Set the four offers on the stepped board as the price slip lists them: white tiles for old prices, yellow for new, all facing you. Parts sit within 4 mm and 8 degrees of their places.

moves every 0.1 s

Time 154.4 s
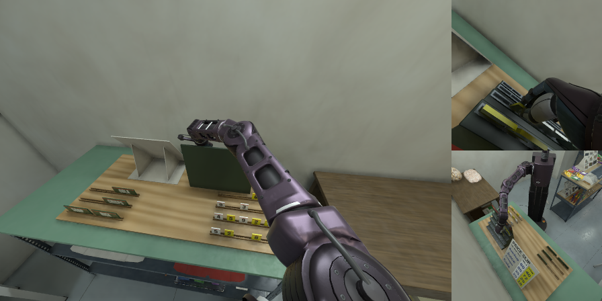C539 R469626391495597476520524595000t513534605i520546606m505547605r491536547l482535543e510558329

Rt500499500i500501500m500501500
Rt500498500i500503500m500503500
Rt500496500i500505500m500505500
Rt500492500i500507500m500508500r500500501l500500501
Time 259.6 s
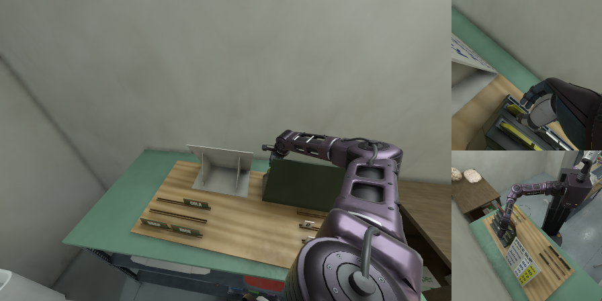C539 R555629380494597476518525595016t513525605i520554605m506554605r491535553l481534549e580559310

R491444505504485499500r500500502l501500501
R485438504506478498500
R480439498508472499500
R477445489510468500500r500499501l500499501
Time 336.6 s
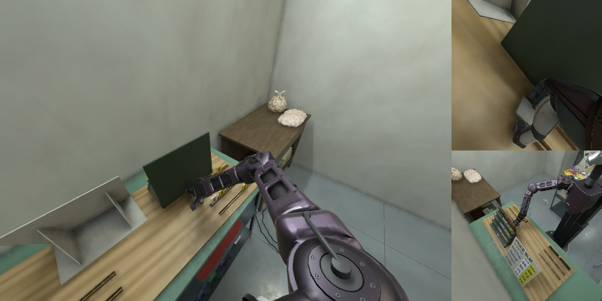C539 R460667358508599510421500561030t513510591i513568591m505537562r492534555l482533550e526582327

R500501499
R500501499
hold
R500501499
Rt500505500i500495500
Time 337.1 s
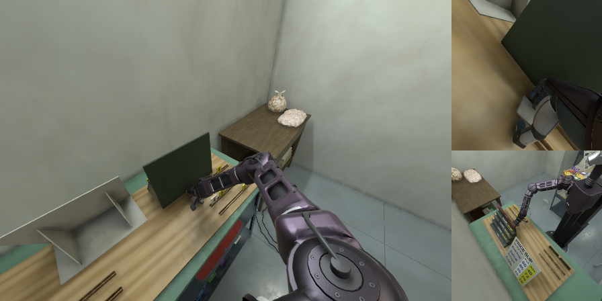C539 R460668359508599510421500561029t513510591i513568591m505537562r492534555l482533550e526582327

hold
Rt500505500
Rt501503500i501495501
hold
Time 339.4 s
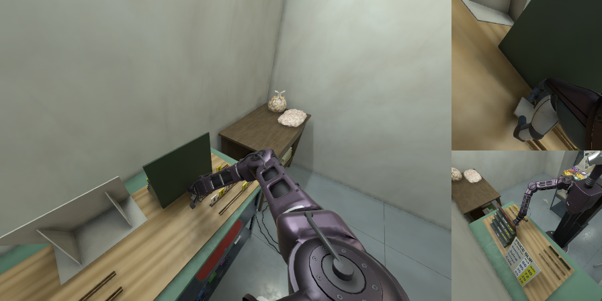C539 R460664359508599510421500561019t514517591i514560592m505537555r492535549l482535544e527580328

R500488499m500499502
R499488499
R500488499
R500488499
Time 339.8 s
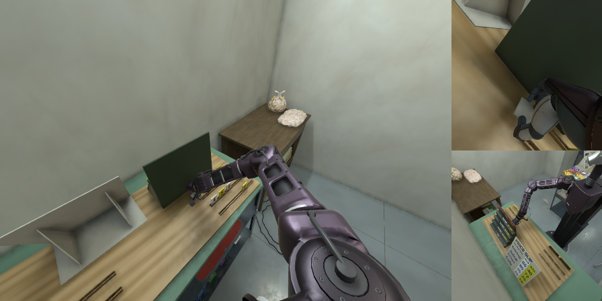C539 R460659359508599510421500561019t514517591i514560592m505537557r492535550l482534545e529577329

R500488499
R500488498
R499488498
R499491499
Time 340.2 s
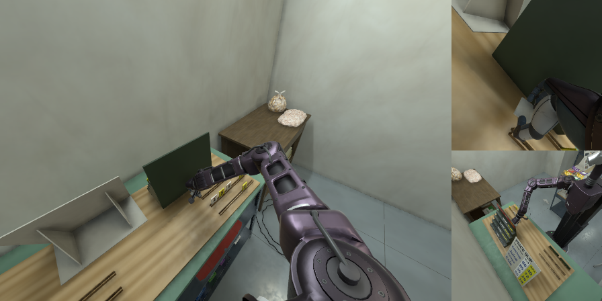C539 R460655358508599510421500561019t514517591i514560592m505537557r492535550l482534545e530574329

hold
hold
hold
R502497499498502502500
R504494499497505503500
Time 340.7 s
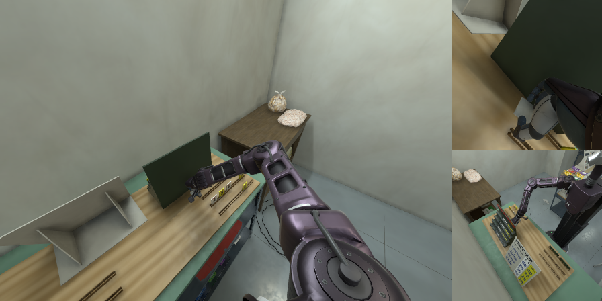C539 R460654359506599508422500562019t514517591i514560592m505537557r492535550l482534545e531573329

R507491499495507505500
R509489499493508507500
R511489500491510509500e520493499
R512490500491511511500e521495498
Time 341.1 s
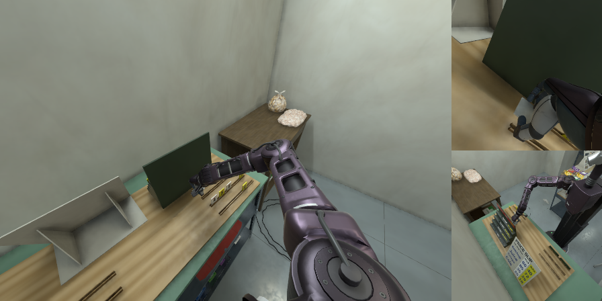C539 R463651359499600500428499570019t514517591i514560592m505537557r492535550l482534545e537572329

R513492500491510512500
R514494501491510513500
R514495501491509514500
R515497501491509514500
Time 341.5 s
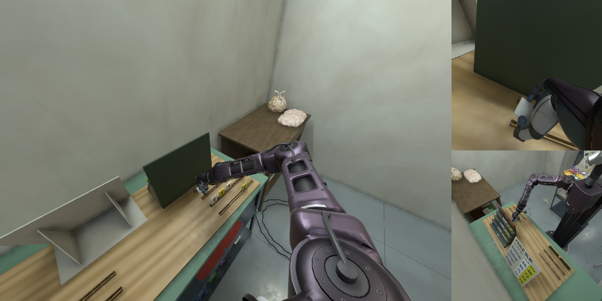C539 R468648359478597488440497580019t514517591i514560592m505537557r492535550l482534545e546572328

R515497500491509515500
R515498500491509515500
R515498499492509515500
R516498498493510514500
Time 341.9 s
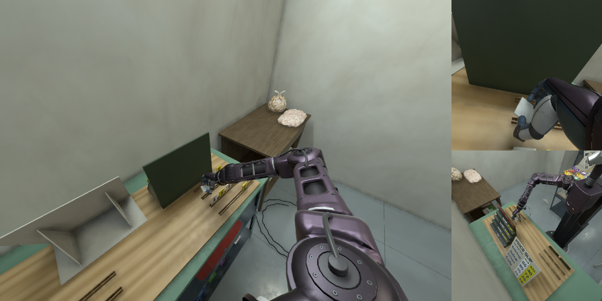C539 R473647359458589481451496587019t514517591i514560592m505537557r492535550l482534545e555575324

R517498497493510514500
R517497496494511514500
R516497496495512514500
R516497495495513513500
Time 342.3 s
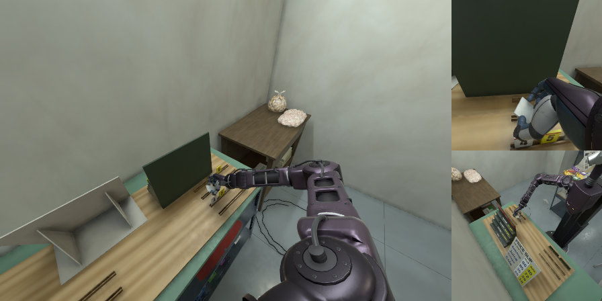C539 R480646358439577482466495594019t514517591i514560592m505537557r492535550l482534545e565581317

R515497494496514512500
R514498494497515510500
R513499495499517509500
R511499495500518508500t499502499i501496498r500500501
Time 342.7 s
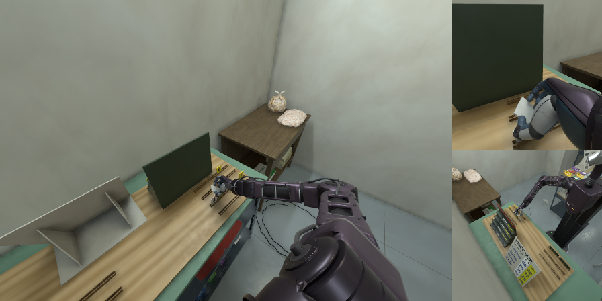C539 R484645357428569491484496599019t514517591i514560592m505537557r492535550l482534545e573590307

R510499495500519507500t499504499i501494497
R509500495500519506500i501493497m500501499r500500499e507526472
R509501495501518506500m500501498l500500499e503526472
R508501495501518507500r500501498e500527470
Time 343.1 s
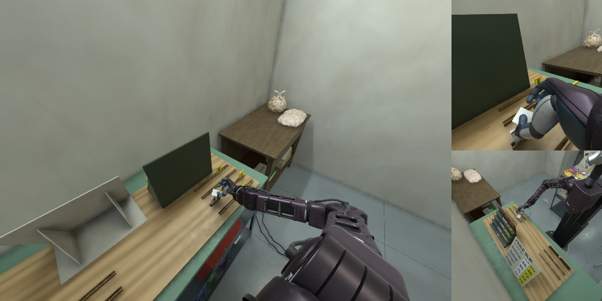C539 R489644355422561512512495599013t513520590i515554589m505537555r492535549l482534545e576600296

R508501495502518507500t501503499i500498500e497529468
R499500499500499500500t501503500i500498502m500499507r500499507l501499506
R495499501t501503500i500498502m500499508r500498507
Rt500504501i500497502
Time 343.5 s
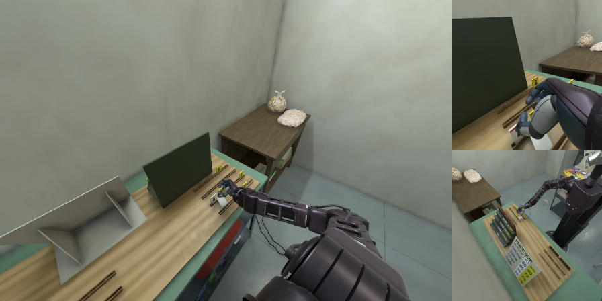C539 R489644356421560515515495599008t514523590i515552591m505536560r492534554l482533549e576602293

Rt500504500i500496500l500500501
Rt500504500i500495500
Rt500503500i500495500
Rt500503500i500495500
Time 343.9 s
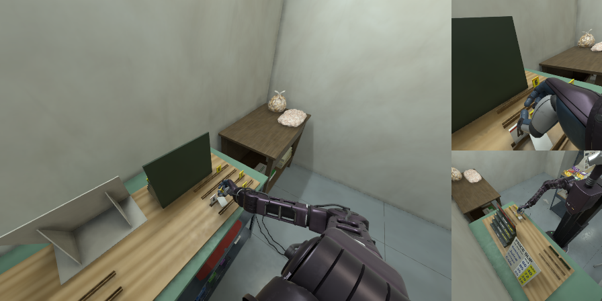C539 R489644355421560514514496599001t514528591i515547592m505536562r492534555l482533550e576602293

Rt500503500i501495500
Rt500504500
R500500500t500504500
R501500500t500504500 B500501501
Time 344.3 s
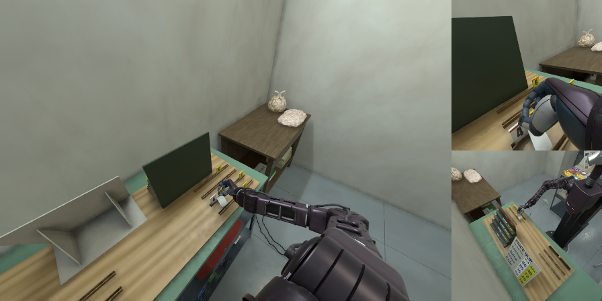C539 R489644355421560514514496599000t514532591i516543592m505536563r492534555l482533550e576602293

R503500501500501499500t500504500 B500502502
R505500502i500499499 B500504503
R507499503500501500500t501503498i501496498m500500499r500500499l500500499 B499505504
R510499504t501504497i501495497m500500497r500500497l500500498 B499506505
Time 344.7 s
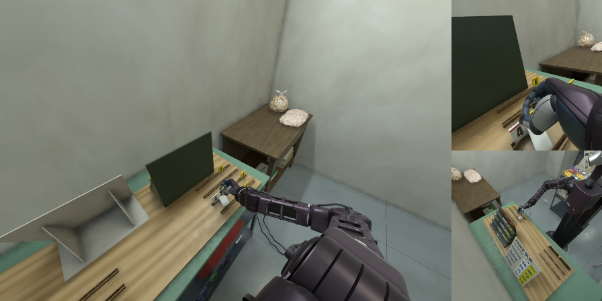C539 R492644356422561515515496599000t514534591i517543592m505537562r492534555l482533550e577601293

R512499505500501500500 B499508506
R514500507500502500500m500500497r500500497l501500498 B500509507
R515500507500502500500m500500497l501500498 B499510508
R517500508500502500500i500496497r500500498 B499511508
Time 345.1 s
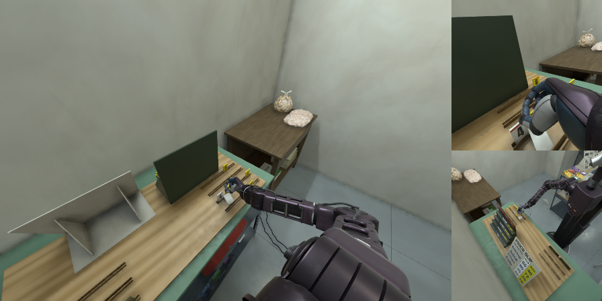C539 R498644359422561516518496598000t514534590i517542592m505537558r492534552l483533547e580599292

R520500508500502500500m500500497r500500498l500500498 B499512509
R521499508501502500500 B499513510
R522500509501503500500m500500498r500501498l500501498 B499514511
R524500510500503499500m500501498 B499515512
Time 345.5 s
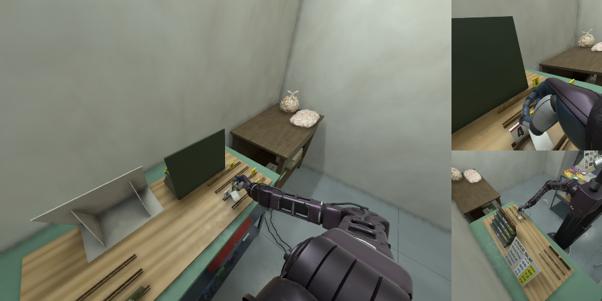C539 R506644363423560519521495598000t514534590i516542591m505537555r492534549l482534545e583597291

R525500510500503499500 B498515512
R526499510500503500500r499501499l500501499 B498515512
R528500510500503500500 B498516513
R528500510500503500500 B499517513
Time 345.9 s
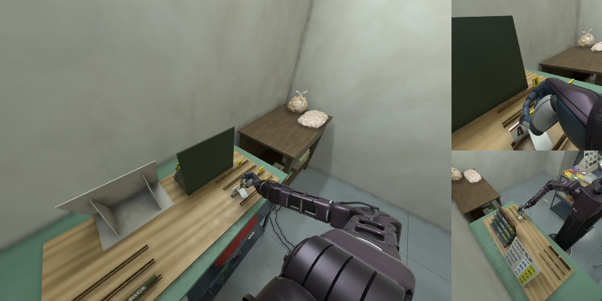C539 R516644367423561522524496597000t514534590i516542591m505538554r491535548l482535544e585594289

R528499510500503500500r500501500 B499517513
R528499509500503500500 B499517513
R528500509500503500500 B498517514
R529500509500503500500 B498517514
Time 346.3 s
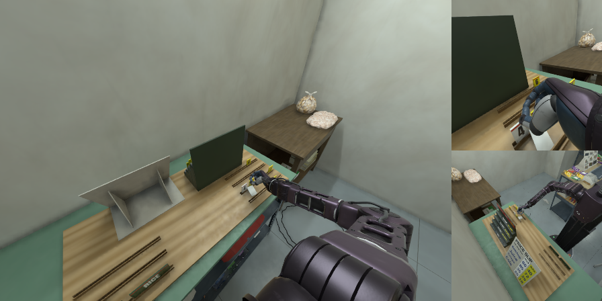C539 R529644371424560525528496596000t514534590i516542591m505538554r492536548l482535544e589591287

R528499509500503500500 B498516513
R528500508500503499500 B498516513
R527500508500503499500 B499516513
R527500507500503500500 B499516512
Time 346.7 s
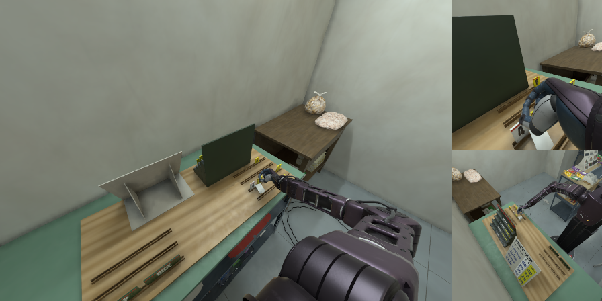C539 R540644375425561527531496595000t514534590i516542591m505538554r492536548l482535544e590589287

R525499507500503500500 B499515511
R524499506501503500500 B498514511
R523499505 B499513511
R521500504500502500500 B499512510
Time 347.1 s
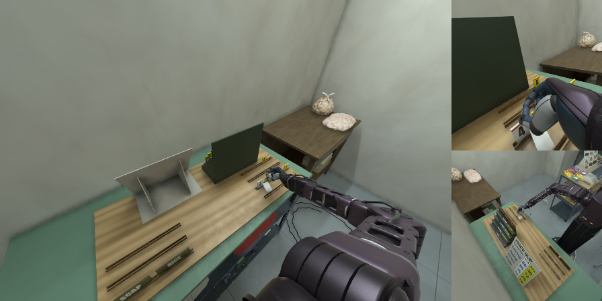C539 R550644378426560530534495594000t514534590i516542591m505538554r492536548l482535544e591588286

R519500505500502500500 B499511509
R517500504500502500500 B499510508
R515499503500502500500 B499509507
R513499503500502499500 B499508506
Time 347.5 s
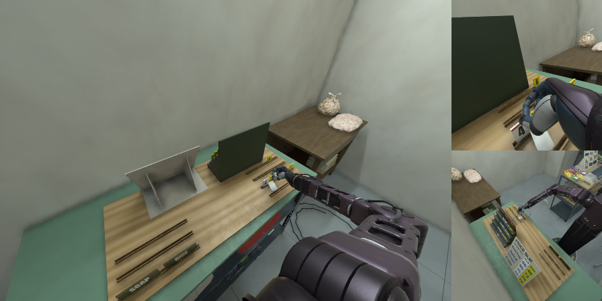C539 R557644379427560532537496593000t514534590i516542591m505538554r492536548l482535544e591587286

R511499502 B499506505
R509500502500501500500 B500505504
R507500501e498504499 B500504503
R503500501500501500500 B500503502
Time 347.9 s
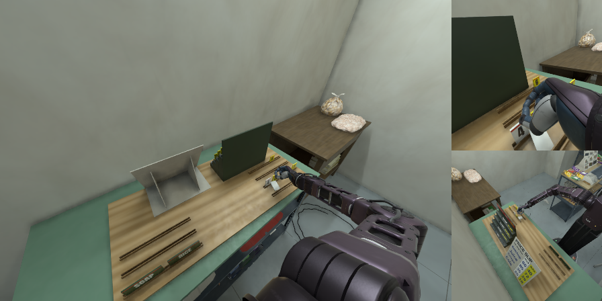C539 R560644380427560533538496592000t514534590i516542591m505538554r492536548l482535544e590588286

hold
R500500499
hold
hold
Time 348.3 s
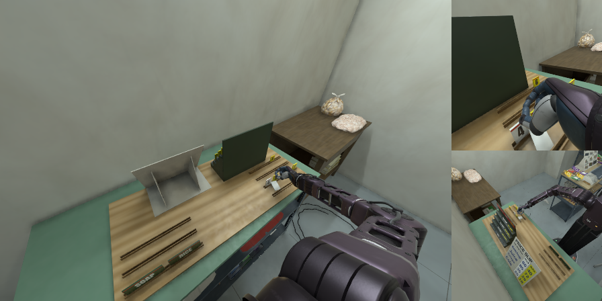C539 R561645380428561533539495592000t514534590i516542591m505538554r492536548l482535544e590588286

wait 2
Rt501502500i500498501m500499501
Rt501494508i499511511m500496512
Rt499476515i498528515m499509537r500500501l500500501
Rt498465512i502534511m499536547r500497503l501499503
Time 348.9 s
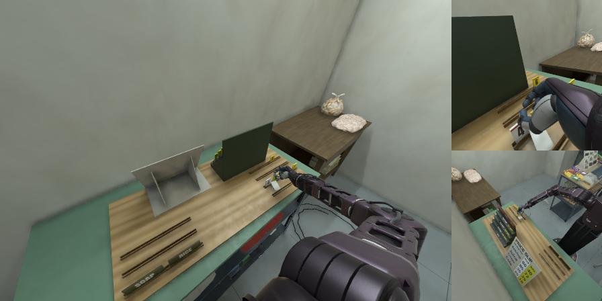C539 R561645380428561533539495592006t515525599i515555603m505534570r492536548l482535544e590588286

Rt499467505i503532502m500550535r500499504l500499502
Rt499478499i504518498m501542514r500499503l500499504
Rt500489498i503510498r500500502
Ri502505498m501510499r500500502l500499503
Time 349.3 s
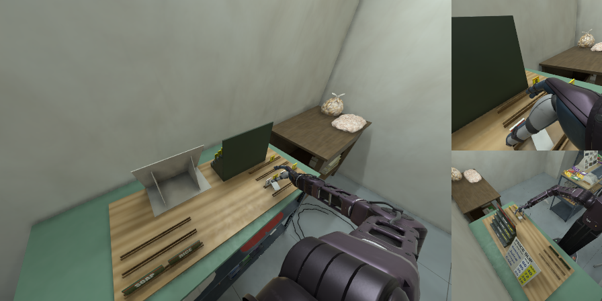C539 R561645380428561533539495592079t513493604i518585605m505584606r492534552l482533548e590588286

Rt500498499i501503499l500500501
Rt500501500i500499500m500499499r500500502l500500501
R499499499499502498500t499514501i500485501m500488500r500500502
R500500499498505496500t499516501m500487500
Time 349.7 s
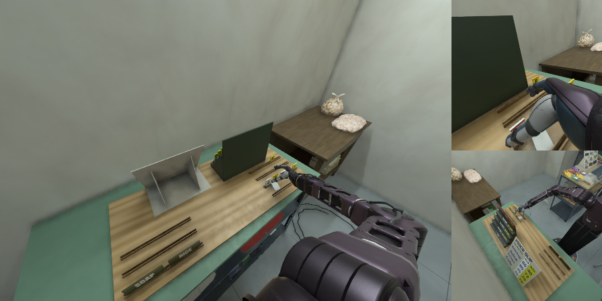C539 R561645380428561533539495592081t513492604i520587605m505587605r492534554l482533550e590588286

R500501500495508492500t500513500i500488500m500487500
R500503500493511489500t500501500i501500500m500499500
R499505500491513486500t500506500i500495500m500495500r500500499l501500499
R500507500489514485500t500504500m500495500r500499500l501500500
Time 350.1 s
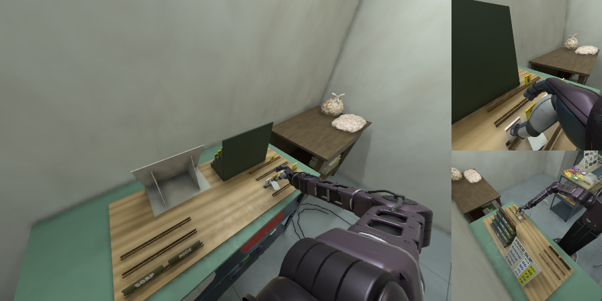C539 R561646380439571537549497587057t513505605i520574605m505575605r492534555l482533550e591580290

R501508499487516484500m500495500r500500501e490471530
R504507498486518485500t500502500i500499500m500499500r500500501
R505506495485520487500t500507500i500497500m500497500r500501498l500500499
R505506494485521490500t500501500i500499500m500499500r500500499l500500501
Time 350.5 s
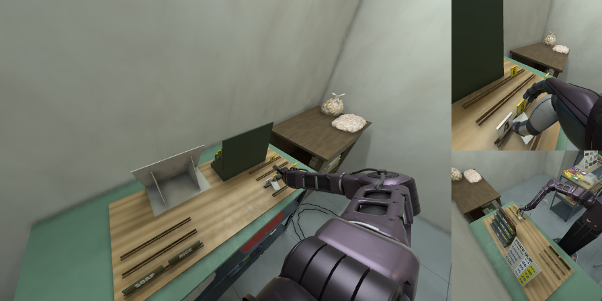C539 R564650380466588533570500572045t513511605i520569605m505570605r492534555l482533550e588572299

R504507494485521493500t500499500m500499500l500500501
R503508496486522495500t500497500i500501500r500500501
R501508497488521496500
R500508497491519497500e483524508
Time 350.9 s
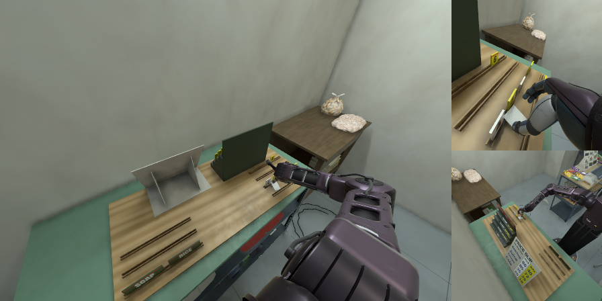C539 R566653378481595523588505548045t513511605i520568605m505569605r492534555l482533550e582582301

R500510498494514498500e484519507
R499511500497510498500
R498509500498505499500
hold
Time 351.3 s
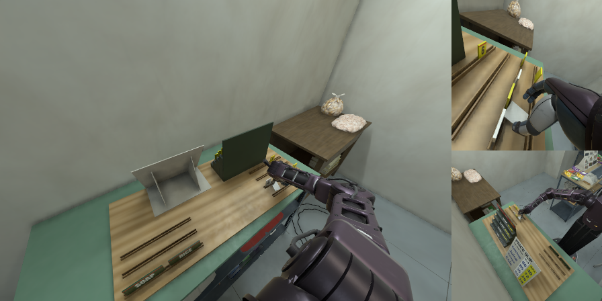C539 R566658377487597520594506534046t513510605i520568605m505569605r492534555l482533550e577588303

hold
hold
R500500499
R499502499
R498504498501500500500
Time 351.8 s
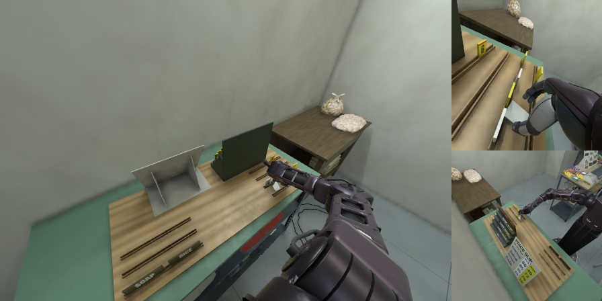C539 R566658377487597519594506534046t513510605i520568605m505569605r492534555l482533550e577589303

R498506499
R499506500
R499506500
R498505500
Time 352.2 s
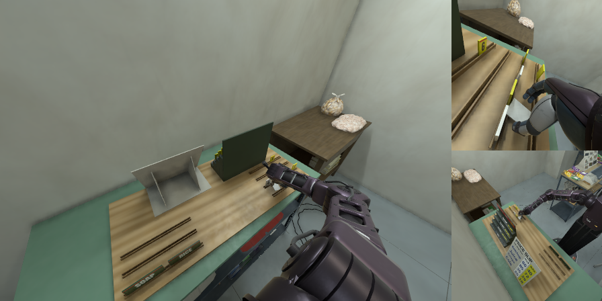C539 R566661377487597520594506534046t513510605i520568605m505569605r492534555l482533550e576591303

R498505501
R498504501
R499503500
R499503500
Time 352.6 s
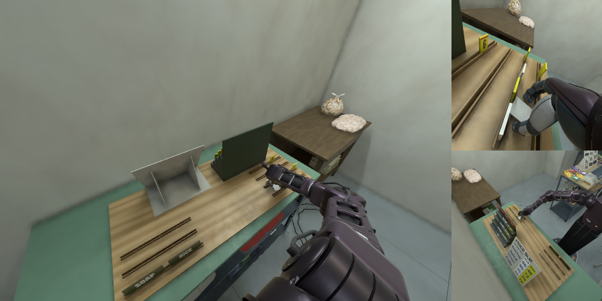C539 R565663378486597520594506534046t513510605i520568605m505569605r492534555l482533550e575592303

R499503500
hold
R499501499
R499501499
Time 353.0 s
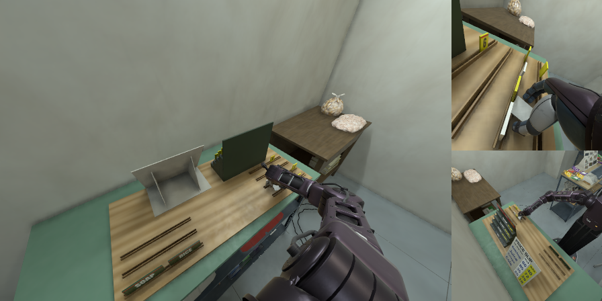C539 R565664378486597520594506534046t513510605i520568605m505569605r492534555l482533550e574593303

R499502500
hold
R499499499
hold
